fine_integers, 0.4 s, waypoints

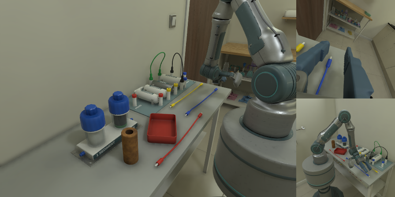R 444 -305 87, 23 -87 -44, -94 -32 14, 45. Base. Camera -206 664 508, 75 -48 -46, -54 -84 0
44404,-30473,8658,18364,-11979,10109,4487,0,0,0

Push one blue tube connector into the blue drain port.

44452,-30469,8466,18211,-11850,10260,4487,10,-6,-1
